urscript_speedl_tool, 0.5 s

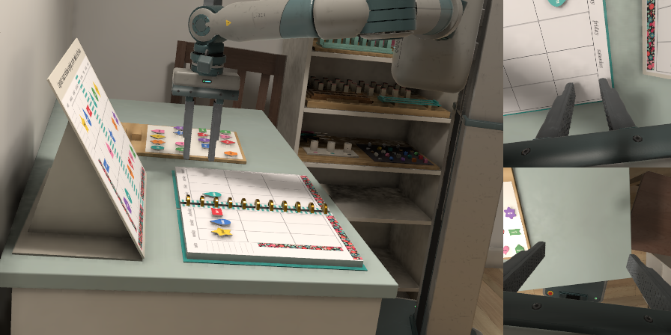R -83 247 2074, 0 100 0, 12 0 99, 128. L -59 420 1488, 0 100 -1, -99 0 -12, 39. Base. Camera 478, 3 28 96, 99 -11 0

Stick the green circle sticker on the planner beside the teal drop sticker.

speedl(in_tool([0.000, 0.000, 0.000, 0.00, 0.00, 0.00]), a=5) # right
rq_move(0) # right
speedl(in_tool([-0.234, 0.033, 0.004, 0.00, -0.01, 0.02]), a=5) # left
rq_move(178) # left
set_base([0.000, 0.000, 0.000])
